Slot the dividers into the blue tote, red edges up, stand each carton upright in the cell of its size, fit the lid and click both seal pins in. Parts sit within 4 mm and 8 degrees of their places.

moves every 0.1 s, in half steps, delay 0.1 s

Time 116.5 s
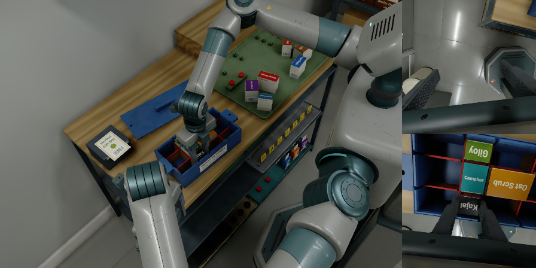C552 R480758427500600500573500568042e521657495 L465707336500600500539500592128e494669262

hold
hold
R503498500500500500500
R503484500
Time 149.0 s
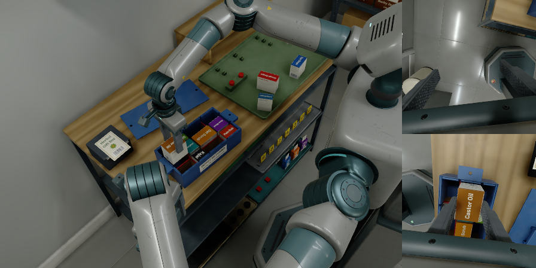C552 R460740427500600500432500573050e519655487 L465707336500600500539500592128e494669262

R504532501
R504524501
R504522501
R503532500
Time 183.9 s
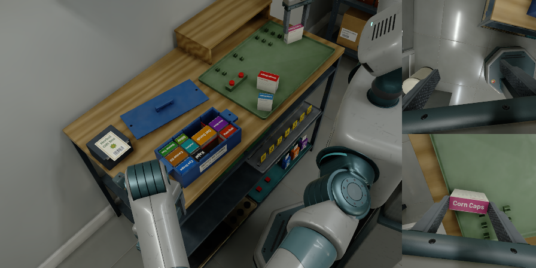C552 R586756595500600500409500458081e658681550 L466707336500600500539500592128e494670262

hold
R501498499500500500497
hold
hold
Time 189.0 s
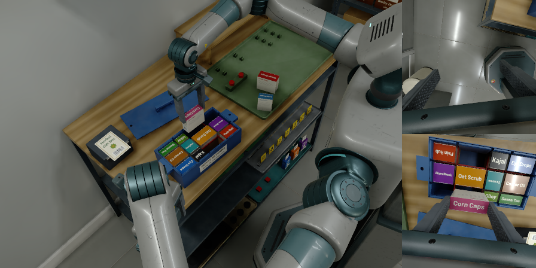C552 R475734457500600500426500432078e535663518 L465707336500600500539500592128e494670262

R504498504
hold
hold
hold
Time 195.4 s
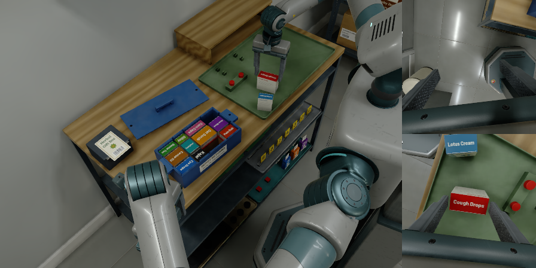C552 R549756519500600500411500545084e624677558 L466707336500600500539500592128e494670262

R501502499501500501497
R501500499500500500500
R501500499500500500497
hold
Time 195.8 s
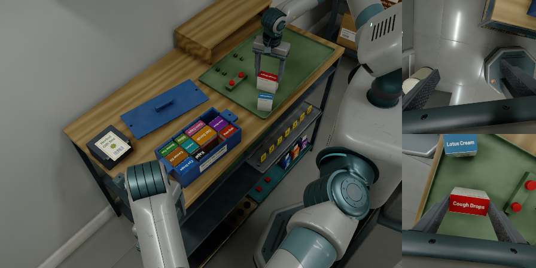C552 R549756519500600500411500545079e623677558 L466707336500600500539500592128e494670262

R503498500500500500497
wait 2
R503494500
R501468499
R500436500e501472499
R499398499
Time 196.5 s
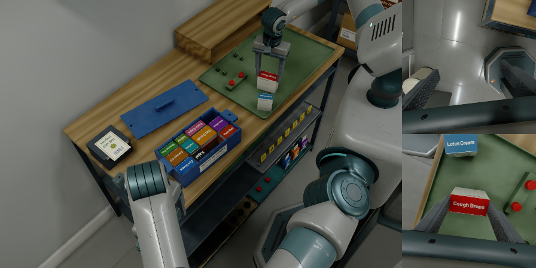C552 R549754519500600500411500545078e624676558 L466707336500600500539500592128e494670262

R495376490500496500500
R477380465500484500500
R456402435500472500500
R436438408499460499500e381448493
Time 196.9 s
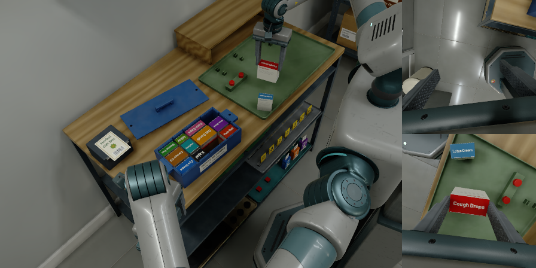C552 R547736517499600500409499541078e619668558 L466707336500600500539500592128e494670262

R425468393499454499500e358454486
R419488384500450500500e346462478
R419496381500448500500e345470471
R418498380499448501500e344476459
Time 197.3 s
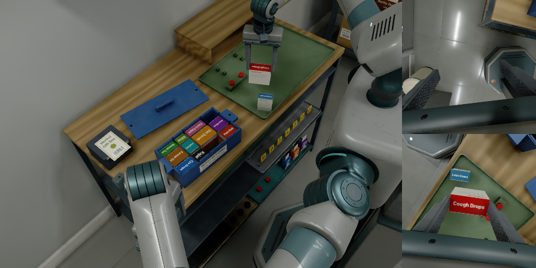C552 R535731500500600501401500517078e596661554 L465707336500600500539500592128e494670262

R418498380499448501500
R418498380499448501500
R419498381499448501500
R419498381499448501500e358492423
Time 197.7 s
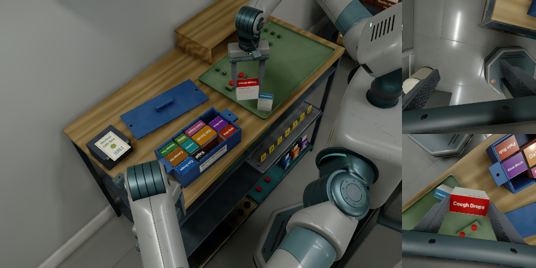C552 R521731481500600501401500488078e571658545 L465707336500600500539500592128e494670262

R419498381499448501500e367496420
R419498381499448501500e372496412
R419500381499448501500e379502407
R419500381499448501500e387506404
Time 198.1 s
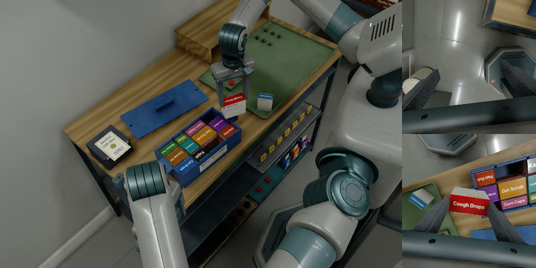C552 R508730461500600500408500460078e550657531 L465707336500600500539500592128e494670262

R421500386499450501500e397508402
R433508402499458501500e415514413
R449516423499468501500e435518429
R470518453499480501500
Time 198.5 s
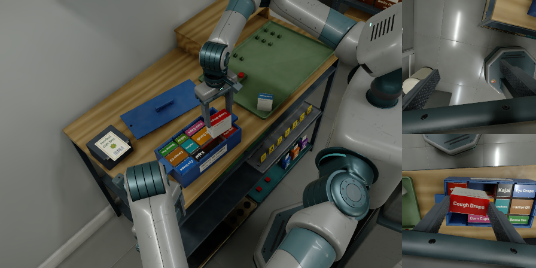C552 R495731444500600500422501437078e535659517 L465707336500600500539500592128e494670262

R486516476
hold
hold
hold
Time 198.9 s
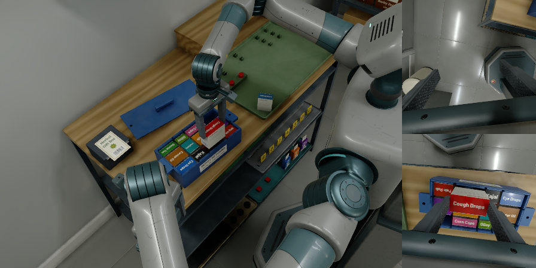C552 R492734439500600500427500432078e532660514 L465707336500600500539500592128e493670262

hold
R503508500
R503518497
R504534498
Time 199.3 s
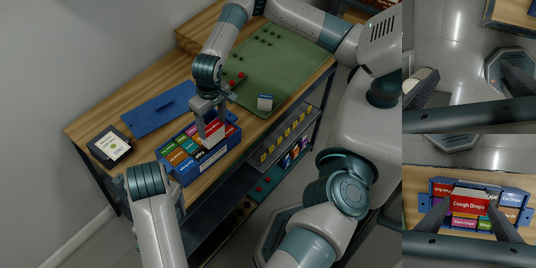C552 R492735439500600500426500432078e532661514 L465707336500600500539500592128e494670262

R504542498
R503540500
R503532500
R503524500
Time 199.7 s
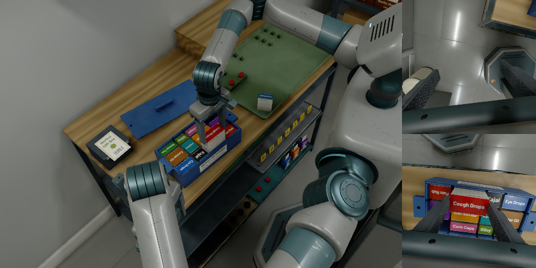C552 R492742439500600500426500432078e531665514 L465707336500600500539500592128e494670262

R503522500
R503532500
R503546500
R503556503
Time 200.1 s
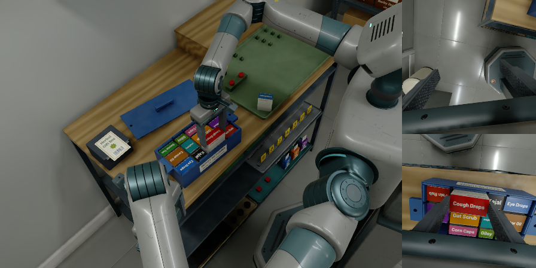C552 R492746439500600500426500432079e531668514 L466707336500600500539500592128e493670262

R501556501
R500544500
R499536499501500499497
R497528497
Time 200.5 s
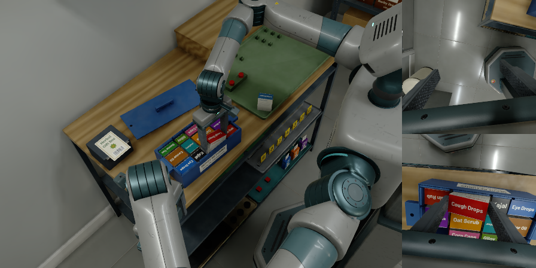C552 R493751439499600499427499432084e531671515 L466707336500600500539500592128e493670262

R496520496500500497497
R496516496
hold
hold
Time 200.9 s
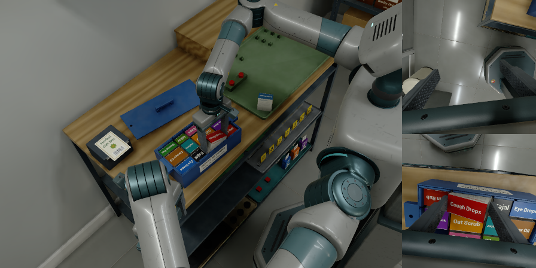C552 R493752439500600500427500432086e531672514 L466707336500600500539500592128e493670262

R496512496500500500500
R496512496500500500507
hold
R494510495499500501507
R495510493499500501500
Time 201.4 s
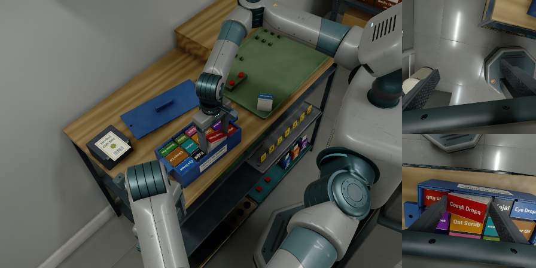C552 R493752439500600500427500432088e530672514 L466707336500600500539500592128e493670262

R497508494499500501507
R500502497
R503494500
R504486501
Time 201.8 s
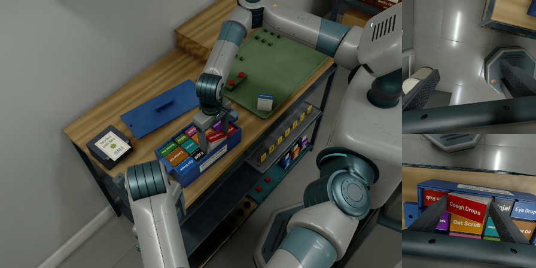C552 R493752440500600500427501432088e530672514 L465707336500600500539500592128e494670262

R504478501
R503468500
R503458500499500501507
R501446501500500500507e503464497
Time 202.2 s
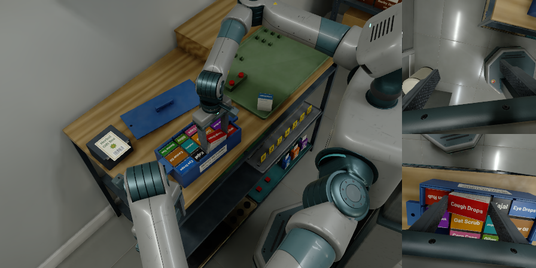C552 R493748439500600500427500432084e531670515 L465707336500600500539500592128e494670262

R502438504500500500507e506460500
R495436509500500500507e507460501
R488444516500500500507e507468501
R482462519500500500507
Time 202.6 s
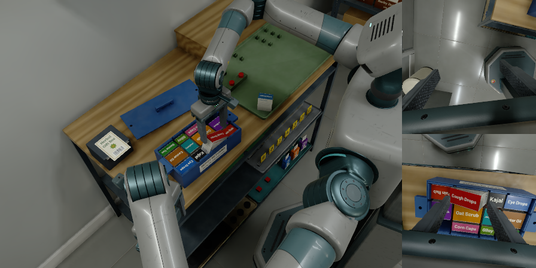C552 R492739440500600500427500432078e532663515 L465707336500600500539500592128e494670262

R486480515500500500507
R493492507500500500507
R500496503500500500507
R503498500500500500507
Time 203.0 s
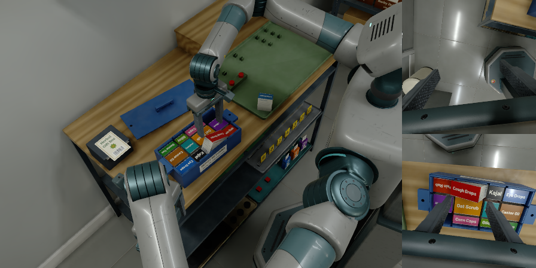C552 R490736442500600500427500432072e533662516 L465707336500600500539500592128e494670262

R503498500500500500507
R503498500500500500507
R501498501500500500507
R501500501500500500507
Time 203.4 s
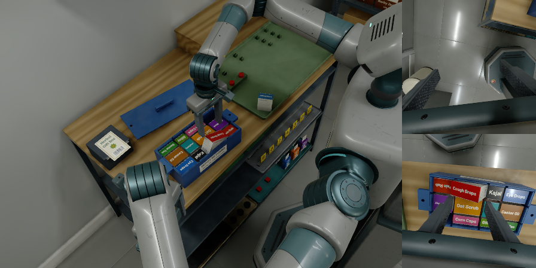C552 R490736442500600500427500432066e533662516 L465707336500600500539500592128e494670262

R504500501500500500507
R504500501500500500507
R504498501500500500507
R503498500500500500507
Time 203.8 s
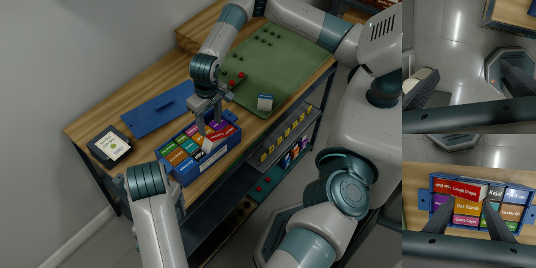C552 R490737442500600500427500432060e533662516 L465707336500600500539500592128e494670262

R503498500499500501507
R503498500499500501507
R501498501500500500507
R501498501500500500507
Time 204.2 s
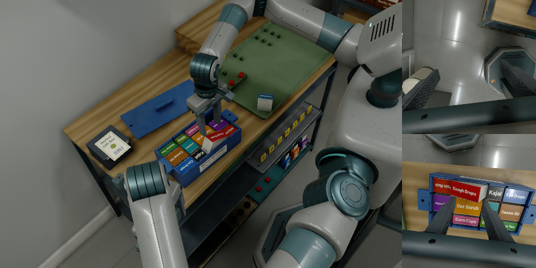C552 R490736442500600499427500432054e533662516 L465707336500600500539500592128e494670262

R501498501500500500507
R503498500500500500507
R503498500500500500507
R504498501500500500507
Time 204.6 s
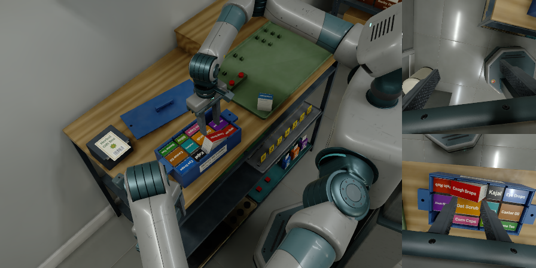C552 R490736442500600500427500432048e533662516 L465707336500600500539500592128e494670262

R503498500500500500507
R503498500500500500507
R503498500500500500507
R501498501501500501507
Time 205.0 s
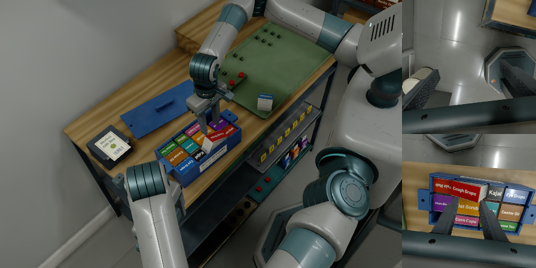C552 R490736442501600500427500432042e533662516 L465707336500600500539500592128e494670262

R503498503501500501507
R504500501499500501507
R504500501499500501507
R503500500500500500507
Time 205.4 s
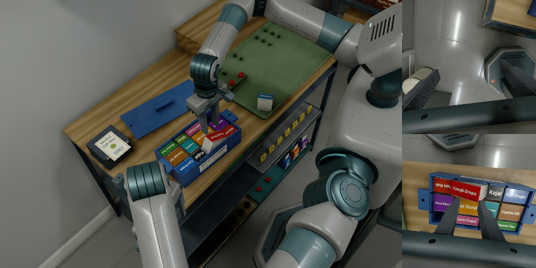C552 R490736442500600500427500432036e533662516 L465707336500600500539500592128e494670262

R501498501500500500507
R503498500500500500507
R503498500500500500507
R503498500500500500507
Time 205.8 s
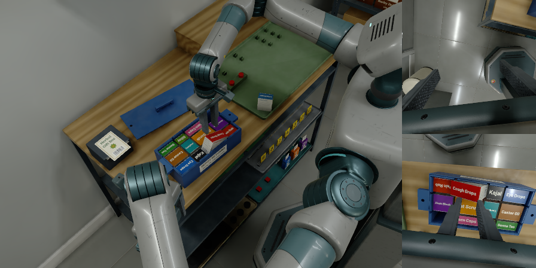C552 R490736442500600500427500432030e533662516 L465707336500600500539500592128e494670262

R501498501500500500507
R501498501500500500507
R503498500500500500507
R504498501500500500507
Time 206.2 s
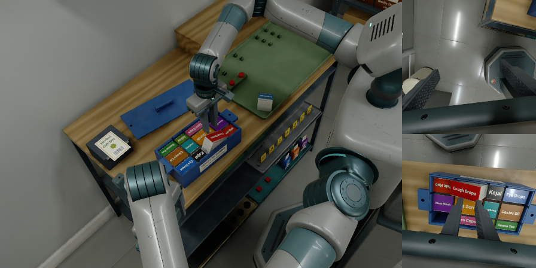C552 R490736442500600500427500432024e533662516 L465707336500600500539500592128e494670262

R504498501500500500507
R503498500500500500507
R503498500500500500507
R503498500499500501507
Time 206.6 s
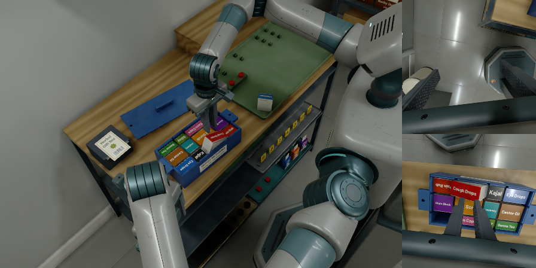C552 R490736442500600500427500432018e533662515 L465707336500600500539500592128e494670262

R501498501499500501507
R501498501500500500507
R501498501500500500507
R503498500500500500507
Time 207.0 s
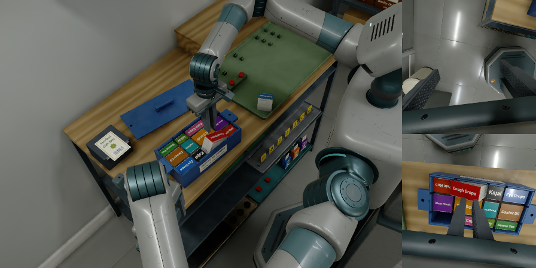C552 R490736442500600500427500432012e533662516 L465707336500600500539500592128e494670262

R503498500500500500507
R504498501500500500507
R504498501500500500507
R504500501500500500507
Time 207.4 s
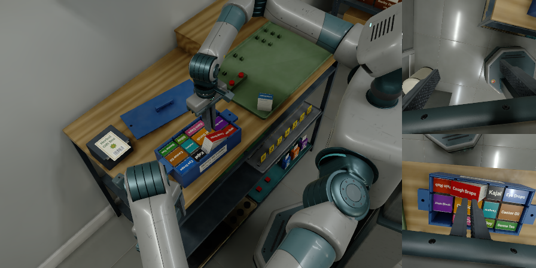C552 R490736442500600500427500432006e533662516 L465707336500600500539500592128e494670262

R504500501500504500540
R507500501496520499540
R511498502493538496535
R519498504487558493500
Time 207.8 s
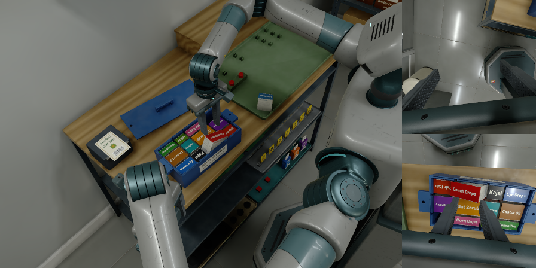C552 R491737442501600498421500439046e534663517 L465707336500600500539500592128e494670262

R521498503483570492500
R523498505481576494500
R523498502480578495500e538508544
R521498503479580497500
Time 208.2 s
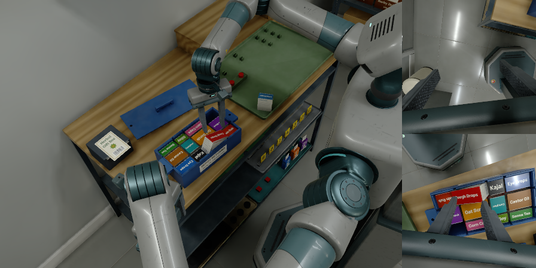C552 R494736443502599488403499475051e538665523 L465707336500600500539500592128e494670262

R520498502477580498500
R519498504476580502500
R517498505477580504500
R516498506479582508500
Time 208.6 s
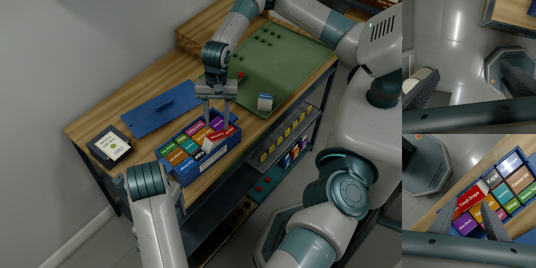C552 R497736443493597476402498519051e547666531 L465707336500600500539500592128e494670262

R513498507481582509500
R512498508481582512500
R510504507482574511500
R503520500485558510500e519522518
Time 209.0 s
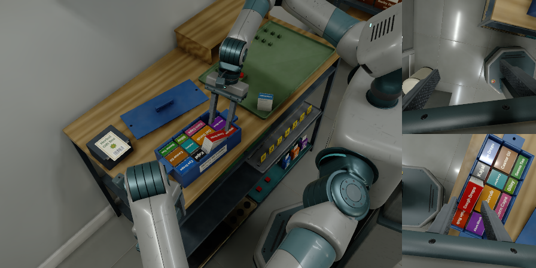C552 R498737444476593473420497560051e554668537 L466707336500600500539500592128e494670262

R497532494490538507500e500522503
R495528493496522504500e491522498
R497516497499510501500e493512496
hold
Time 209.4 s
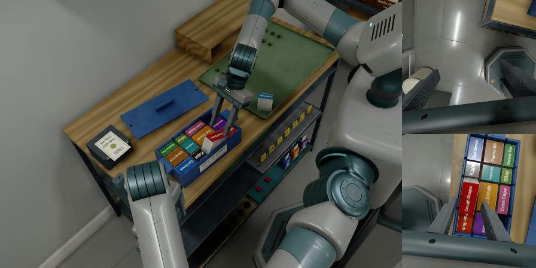C552 R497741444469591474432498573051e554671538 L465707336500600500539500592128e494670262

hold
hold
hold
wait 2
R504500501
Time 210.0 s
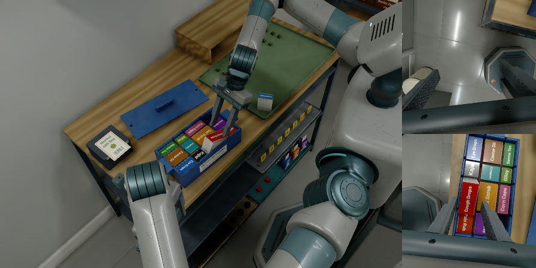C552 R497741444468591474432498574051e554671538 L465707336500600500539500592128e494670262

hold
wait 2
R496512496
R491528492499498499497
R487540488500498500500
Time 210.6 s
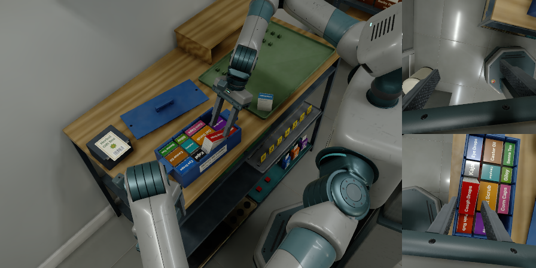C552 R497742443468591474432498574051e553672537 L466707336500600500539500592128e494670262

R485540486500500503500
R490528490500502503497
hold
R501504499501500501497
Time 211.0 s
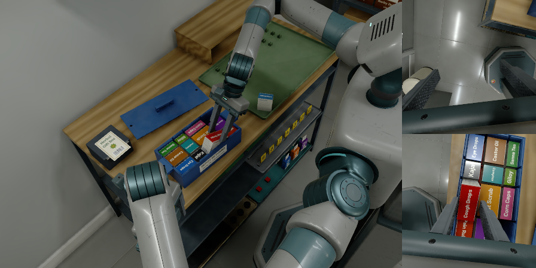C552 R495748441468591474432497573045e551677536 L465707336500600500539500592128e494670262

R503500500
R503500500500500500497
hold
R501498501500500500497
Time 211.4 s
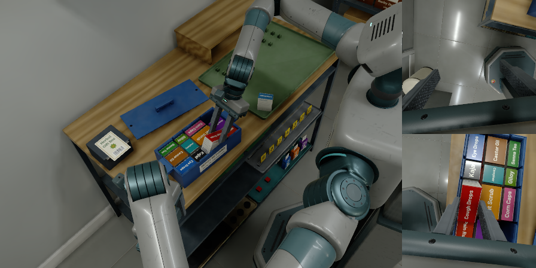C552 R495749441468591474432497573039e551677536 L465707336500600500539500592128e494670262

hold
hold
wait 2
R503496500
R504486501
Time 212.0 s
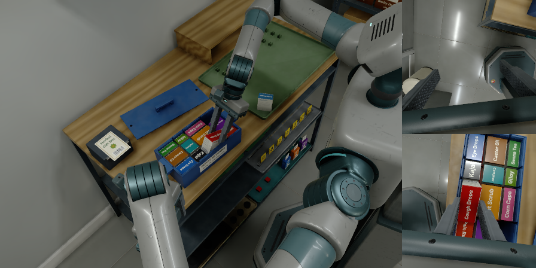C552 R495749441468591474432497573038e551677536 L465707336500600500539500592128e494670262

R506476503
R503468503504500496500
R501466501507500490500
R500466497512500484500e465448465
